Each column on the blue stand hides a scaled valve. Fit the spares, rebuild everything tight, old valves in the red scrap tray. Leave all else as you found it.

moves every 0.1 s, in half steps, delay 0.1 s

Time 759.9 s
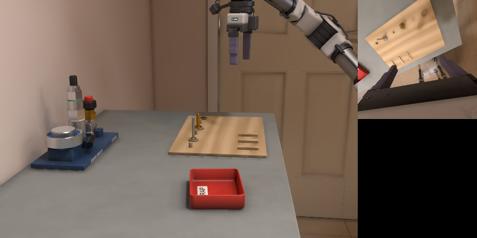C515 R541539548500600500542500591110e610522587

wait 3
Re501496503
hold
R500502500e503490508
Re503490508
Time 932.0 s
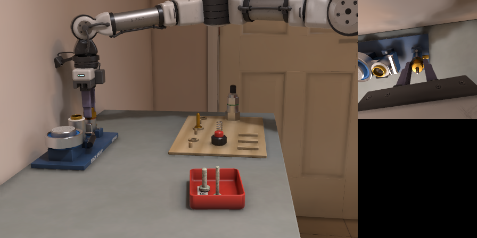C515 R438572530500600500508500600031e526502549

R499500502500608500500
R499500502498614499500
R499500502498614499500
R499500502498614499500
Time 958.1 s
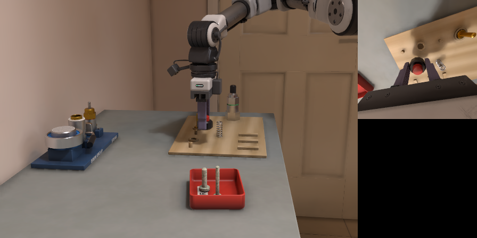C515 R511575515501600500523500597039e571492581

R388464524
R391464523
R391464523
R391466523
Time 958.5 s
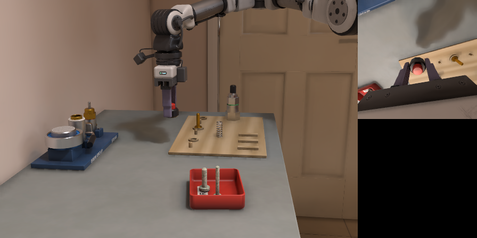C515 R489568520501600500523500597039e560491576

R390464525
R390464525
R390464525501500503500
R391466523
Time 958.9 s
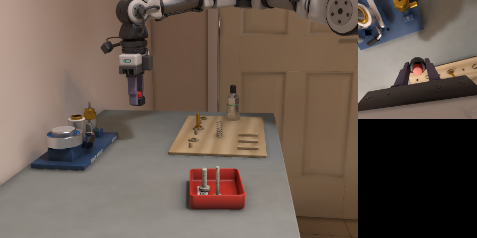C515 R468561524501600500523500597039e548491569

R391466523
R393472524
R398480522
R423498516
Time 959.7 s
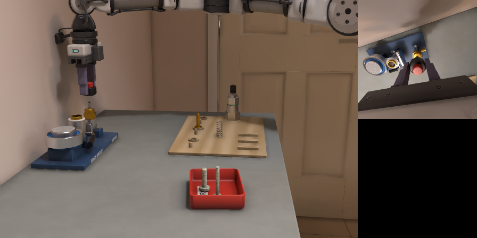C515 R437557530500600500523500597039e526494548

hold
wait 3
R497514501
R495530502
R496544500
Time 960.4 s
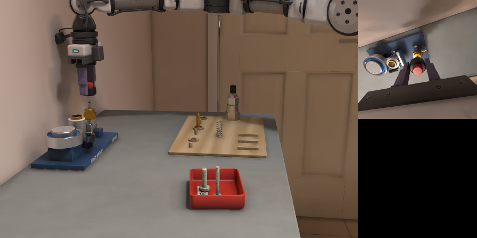C515 R437557531500600500523500597039e526494549

R497546501
R500540500
R500530500
R500526500
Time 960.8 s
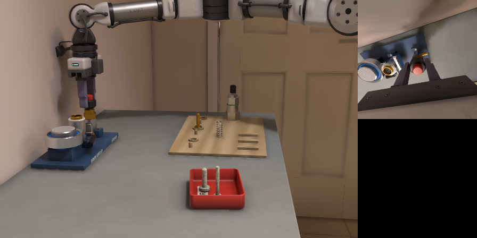C515 R437565531500600500523500597039e525499548

R500534500
R500538500
R500542500
hold
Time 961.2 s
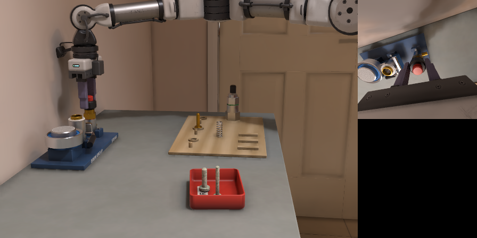C515 R437566531499600500523500597039e525499548

hold
R497528501
R498516499
R498506499
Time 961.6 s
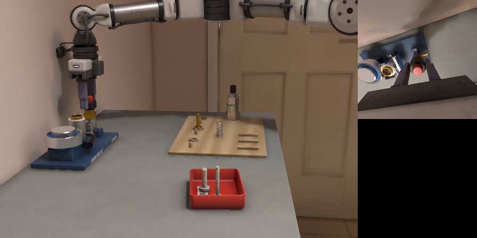C515 R437566531500600500523500597039e525499548

R498500499
R498496499
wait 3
R498498499500500500515
hold
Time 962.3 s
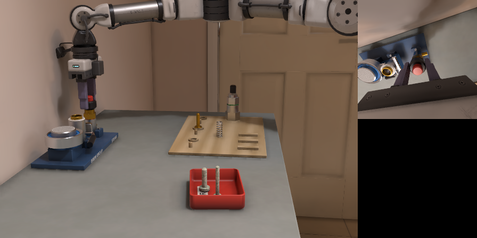C515 R437566531500600500523500597039e526499548

hold
hold
R499500502
hold
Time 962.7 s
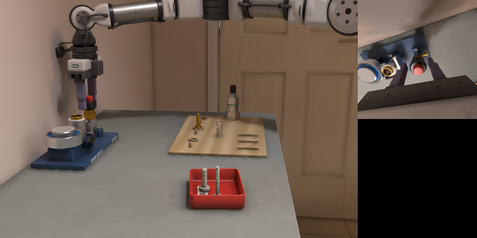C515 R437566530500600500523500597054e525499548

R502498501
R500480500
R500458500
R502436501
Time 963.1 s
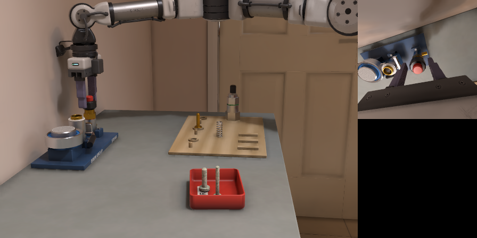C515 R437565531500600500523500597054e526498548

R509432500500500500470
R534448508
R562474514
R589500523
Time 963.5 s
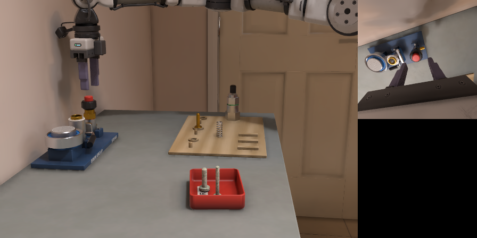C515 R441552532500600500523500597054e528492550

R602518523
R610530525499500497500
R610532525
R609534526
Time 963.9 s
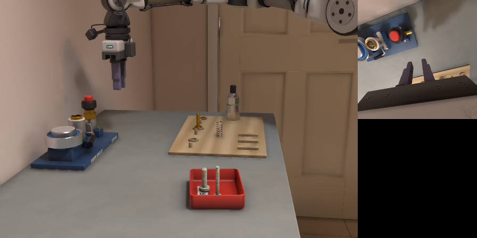C515 R458555536499600500523500597024e544490566

R609534526
R610534525
R610532525
R608532525
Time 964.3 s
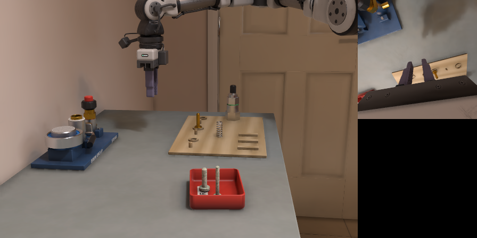C515 R482562542500600500523500597024e562490577

R608532525
R604534524
R596534522
R572532517
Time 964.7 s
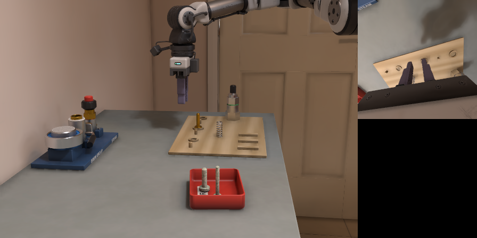C515 R503568547500600500523500597024e582491583

R546528511
R521518503
R506508501
hold
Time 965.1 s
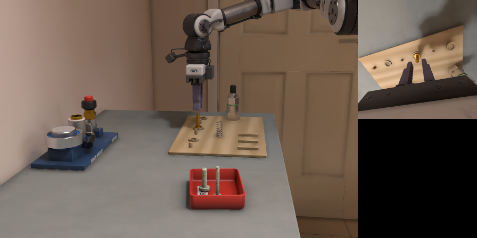C515 R511573549500600500523500597024e592492585

hold
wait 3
R500512500
R498524499
R498528499
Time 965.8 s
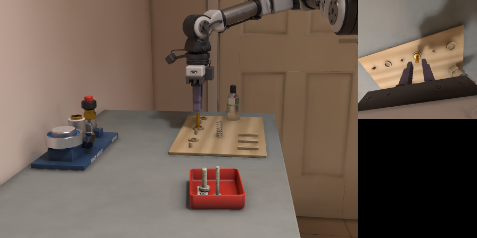C515 R511574549500600500523500597024e592493585

R500522500
R500516500
R500510500
hold
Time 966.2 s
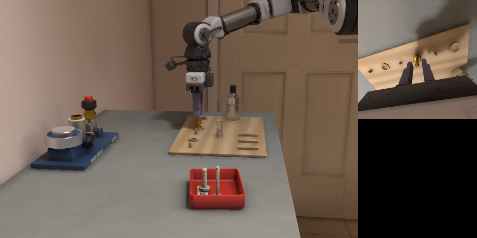C515 R511578548500600500523500597024e591495585

hold
R500500500500500500476
hold
hold
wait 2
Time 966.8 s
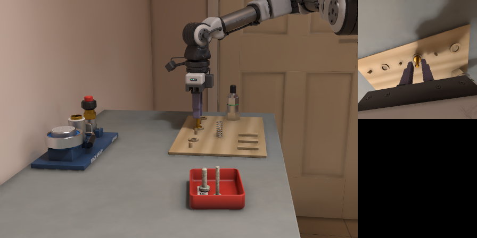C515 R511579548500600500523500597021e591495585

hold
R500496500
R500478500
R498458499
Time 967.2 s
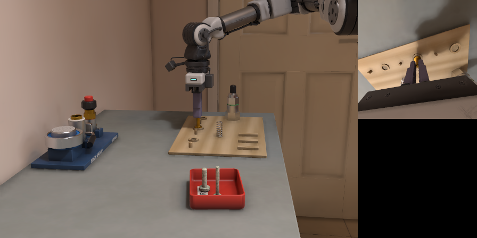C515 R511578548500600500523500597009e591495585

R493446497
R481446489
R450456474
R422464460
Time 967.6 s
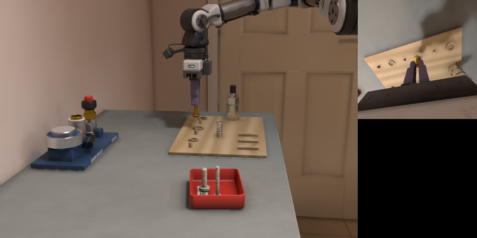C515 R509568547500600500523500597009e590490585

R400472449
R395476447
R395478447
R395476447
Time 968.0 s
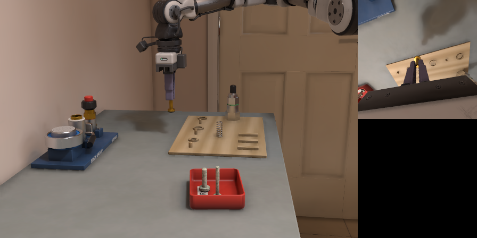C515 R489563537501600500523500597009e571489580

R395476447
R394476444
R394478444
R395478447
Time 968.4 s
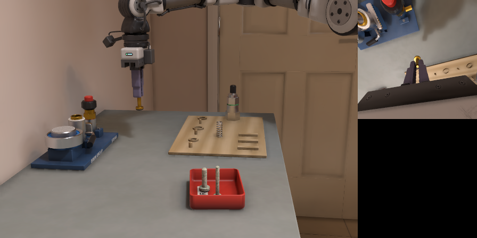C515 R468558526501600500523500597009e550489570

R395478447
R395478447
R396480448
R403484453
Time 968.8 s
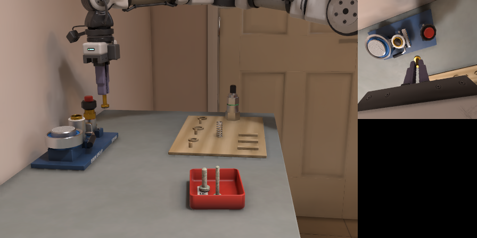C515 R448554515501600500523500597009e532490555

R424494463
R450504476
R474508490
hold
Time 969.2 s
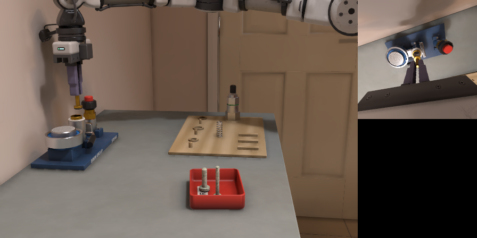C515 R435553508501600500523500597009e520492538

hold
hold
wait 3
R502508501
R501520503
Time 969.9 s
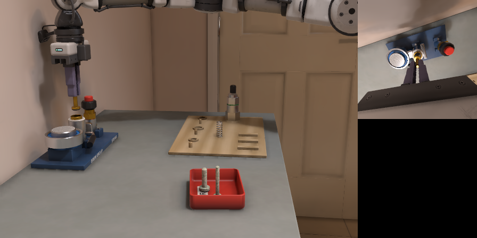C515 R434554508500600500523500597009e519493537

R501534503
R499544502
R500546500
R500542500
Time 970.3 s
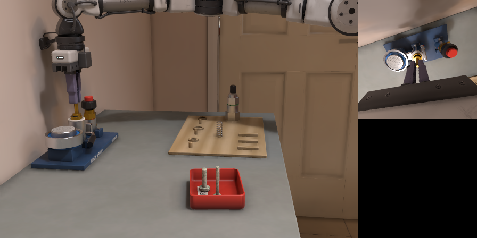C515 R434559508501600500523500597009e519495538

R500528500
R500516500499500502516
R500506500
hold
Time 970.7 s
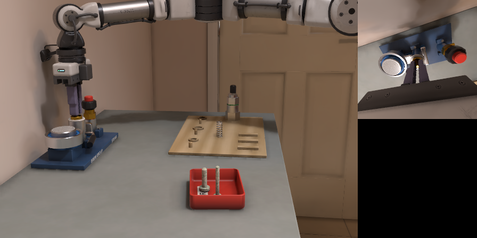C515 R434566508500600500523500597009e519499538

hold
hold
hold
hold
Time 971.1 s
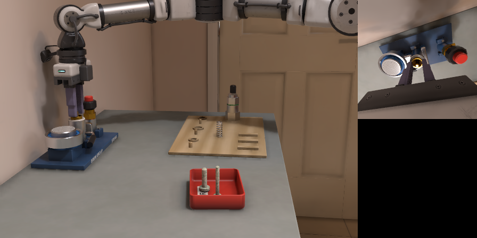C515 R434566508500600500523500597025e519499538

hold
R500480500
R504462502500500500506
R524458505
R548474510
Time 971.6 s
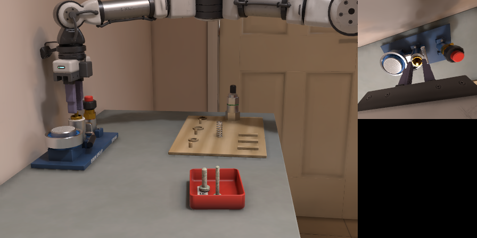C515 R434562508500600500523500597025e520497538

R581492517
R604504524
R620514527
R623516526
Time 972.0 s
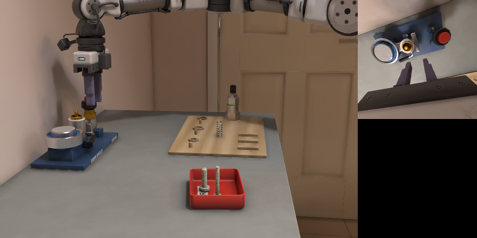C515 R448559512499600500523500597031e529493552

R621516525
R621516525
R621516525
R621516525
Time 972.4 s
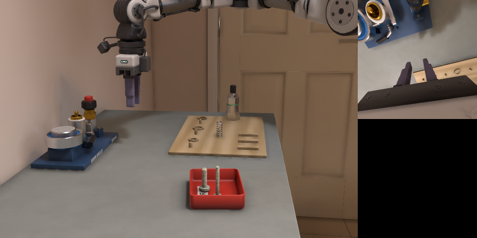C515 R472562517499600500523500597031e547490568

R621516525502500496500
R620518527
R620518527
R619518524
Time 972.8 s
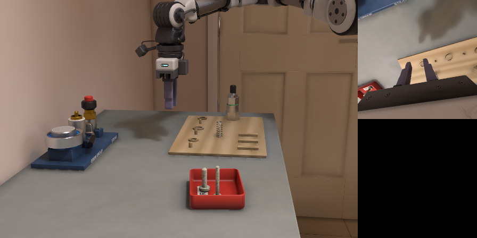C515 R493565521499600501523500597031e565488578

R617522525
R607528523
R579532516
R548532510
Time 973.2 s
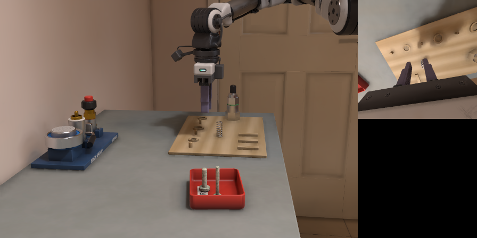C515 R518569527500600500523500597031e586488584

R521522503
R506510501
hold
hold
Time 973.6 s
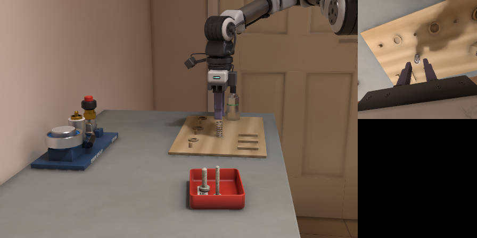C515 R525574529500600500523500597031e591489584

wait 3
R499514502
R499528502
R498532499
R498526499
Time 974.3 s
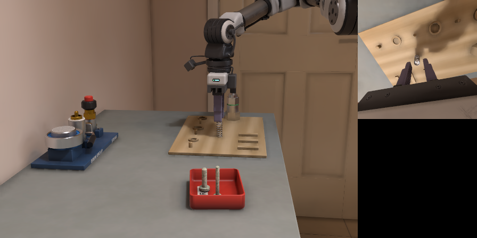C515 R525576529500600500523500597031e591491585

R500518500
R500510500
R500504500
hold
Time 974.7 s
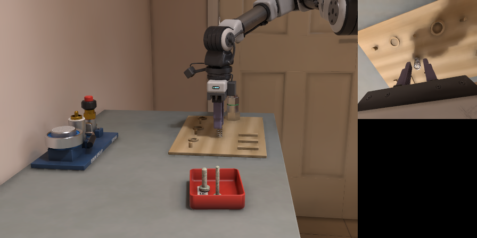C515 R525580529500600500523500597031e590493585

hold
R500500500498500499470
hold
hold
hold
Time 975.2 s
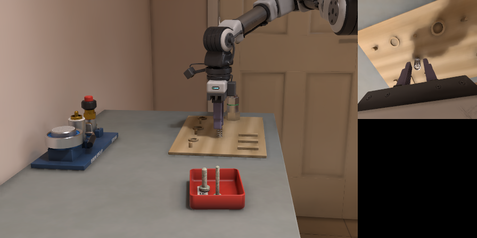C515 R524581529501600500523500597031e590493585

hold
hold
R500490500
R500474500
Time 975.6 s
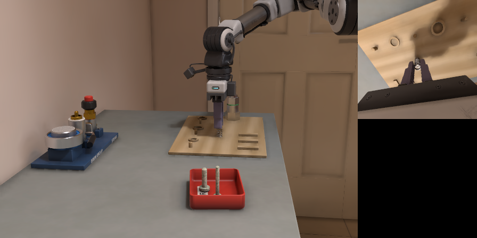C515 R524581529501600500523500597017e590493585

R486460497
R458454491
R426456484
R401462479
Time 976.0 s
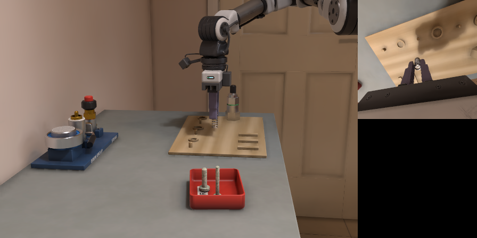C515 R519573528501600500523500597017e588490584

R390468475
R385470476501498503500
R383470475
R383470475
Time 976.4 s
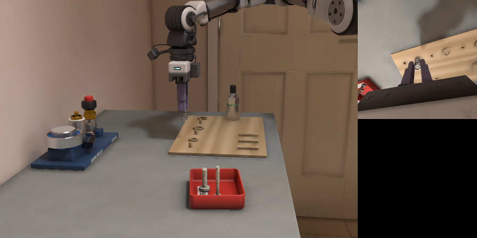C515 R498566523501600500522500598017e569488579

R385470476
R387470476
R385468476
R386468474
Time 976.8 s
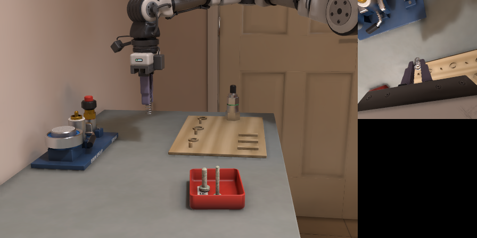C515 R475560518501600500522500598017e551488570

R386470474499500502500
R385470476
R385472476
R387472476
